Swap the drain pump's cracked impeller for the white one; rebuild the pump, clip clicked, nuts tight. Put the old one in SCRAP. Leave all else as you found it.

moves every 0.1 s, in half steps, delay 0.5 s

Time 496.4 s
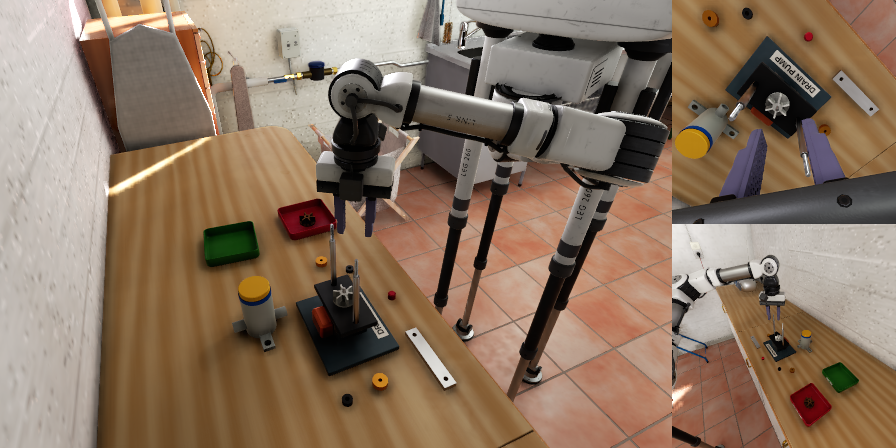C537 R508604385500600499598500479031e596565376

R513612510
R507610505
R501600503
R501588503
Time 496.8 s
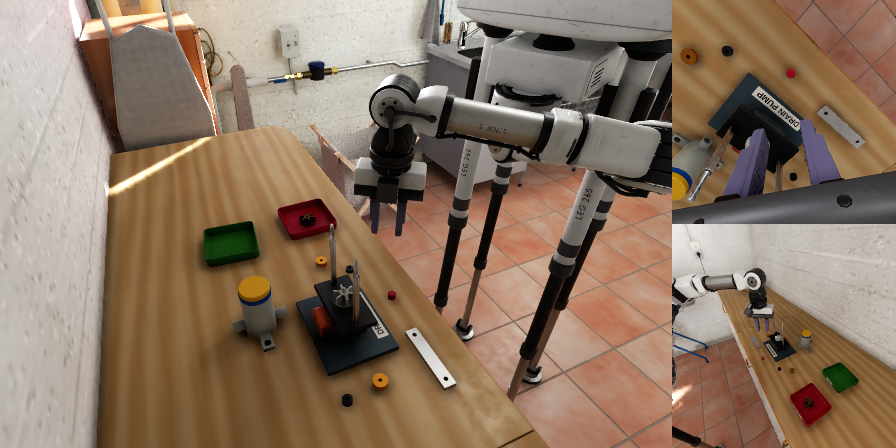C537 R522615395500600498598500479031e609570376

R500564500
R500544500
R500522500
hold
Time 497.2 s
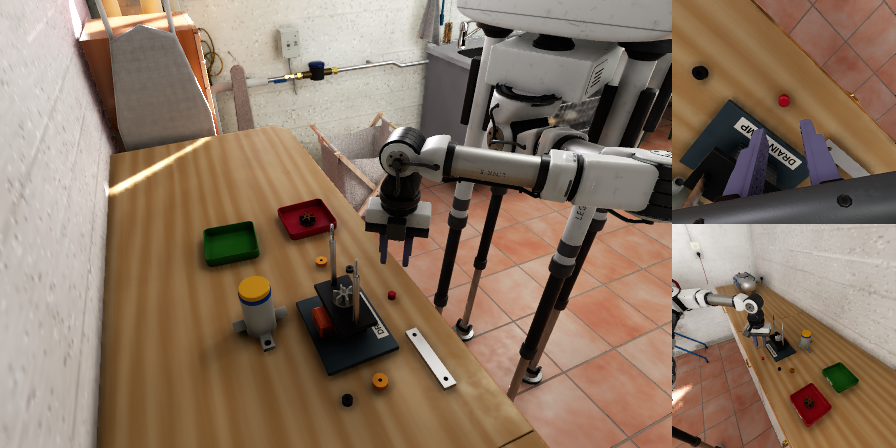C537 R526637398500600499598500479031e613580373

hold
hold
R500512500
R500524500
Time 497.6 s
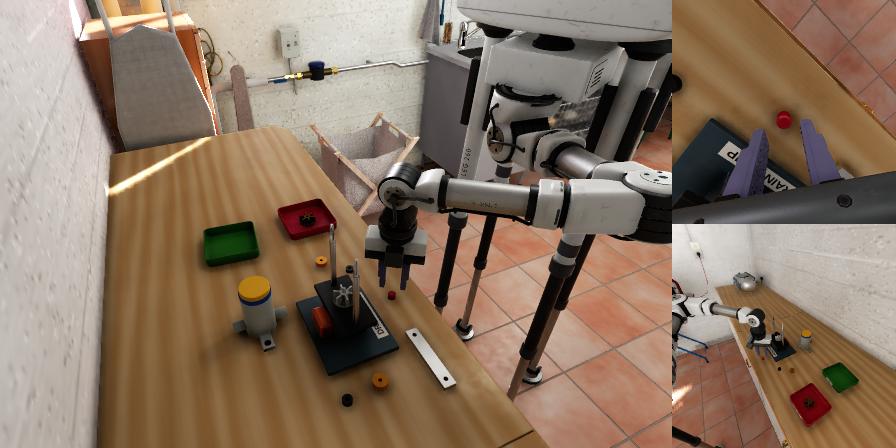C537 R526651398500600499598500479031e612587372

R502530501
R500526500
R500516500
hold
hold
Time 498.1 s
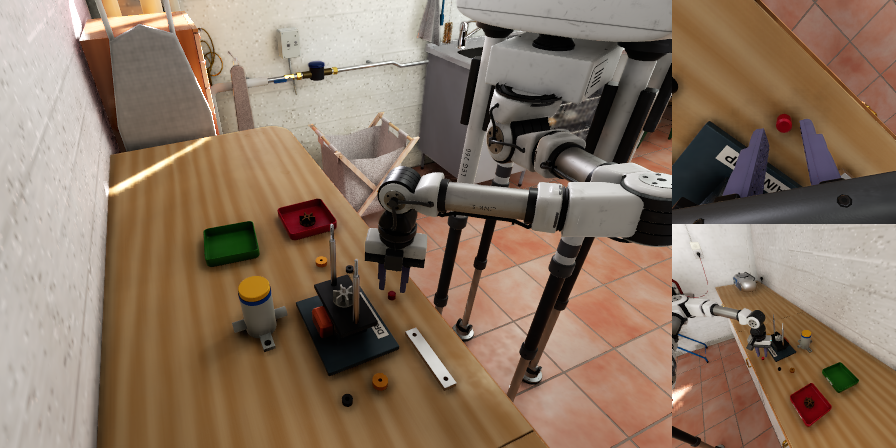C537 R526653398500600499598500479031e612587372

R500500500500500500469
hold
hold
hold
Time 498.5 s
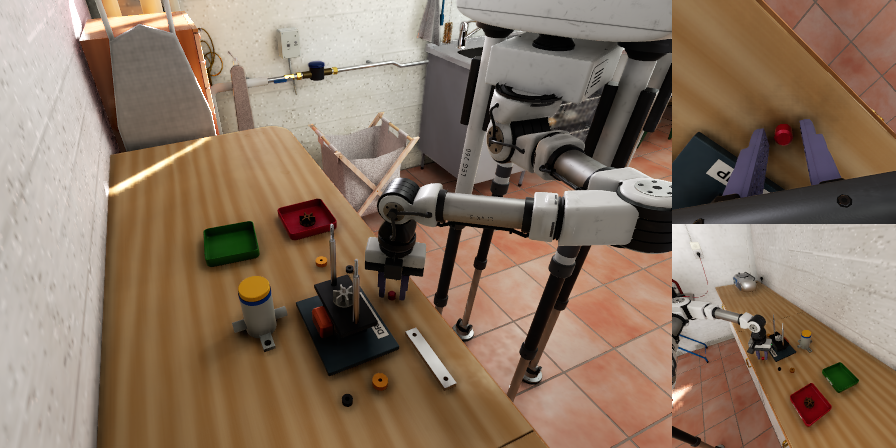C537 R526658398500600499598500479031e611590371

hold
hold
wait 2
R500480500
R500458500
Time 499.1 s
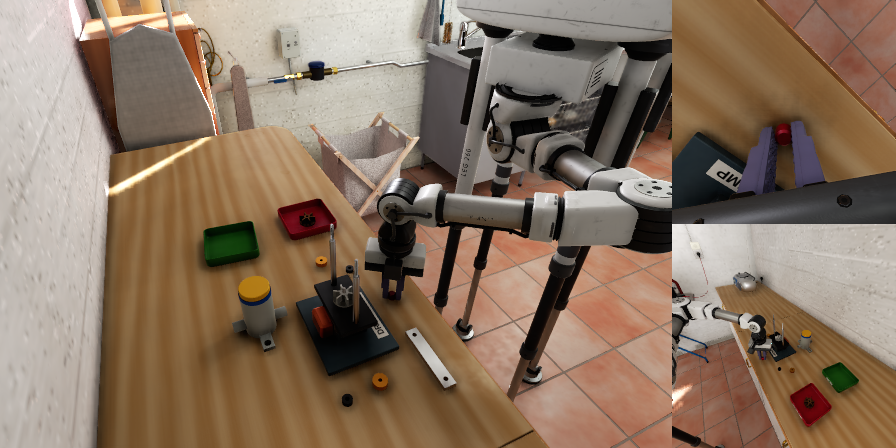C537 R526658398500600499598500479015e611590371

R500428500
R501406498
R497392497
R491392492
R474400480
R455414468
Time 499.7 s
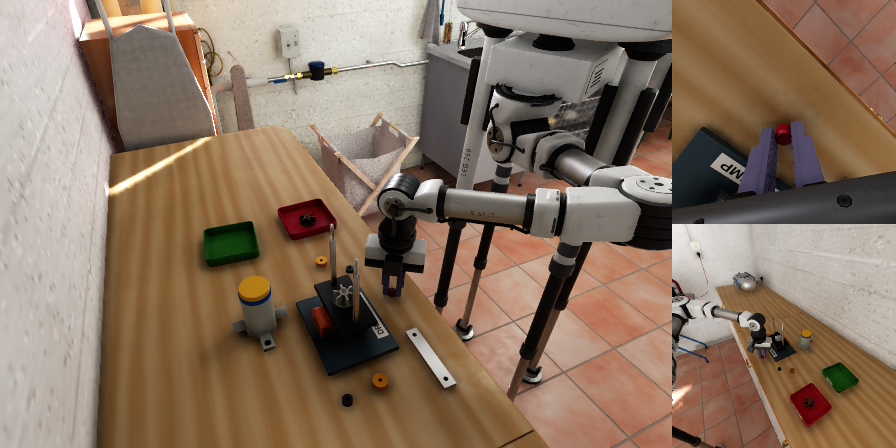C537 R526654398500600499598500479015e612588372

R434440452
R420468439
R410492431
R411506433497500501500
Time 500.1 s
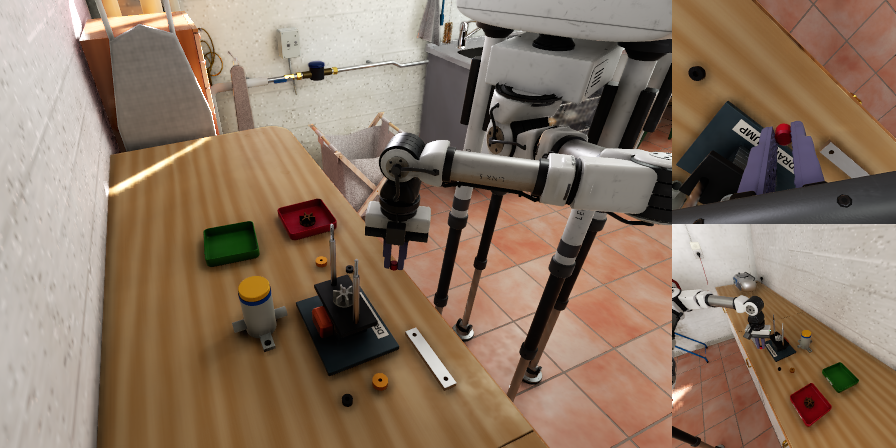C537 R526634398500600499598500479015e612578373

R440524457
R476538481
R497542497
R502536501
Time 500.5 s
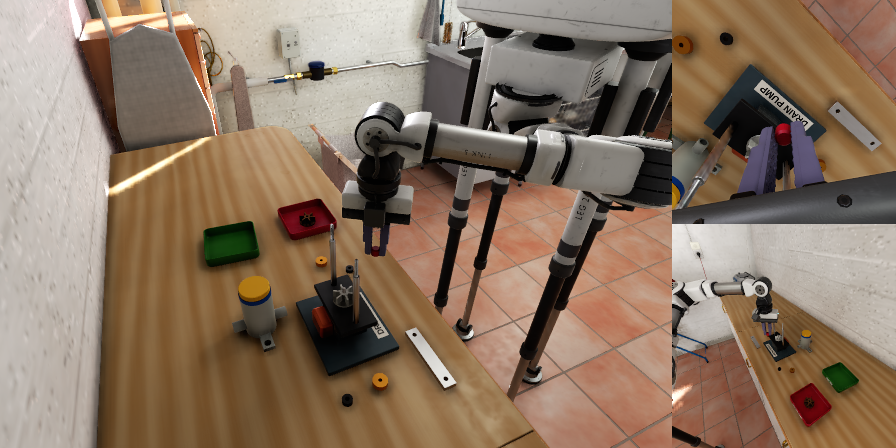C537 R514621389500600500598500479015e602573374

R502522501
R500510500
R500500500
hold
